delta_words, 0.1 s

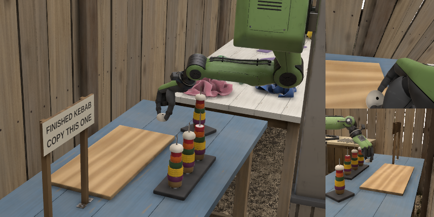R 23 664 1736, -17 98 -10, -55 -1 84, 18, tips 15 23 124, 15 68 125, 7 45 63, -11 43 56. Base. Camera 802, 1 35 94, 100 -3 0

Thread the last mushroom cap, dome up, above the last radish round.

R left 26 down 38 away 21 cw 1 close 15t500508499i501493498m500499501r500500500 B500500500
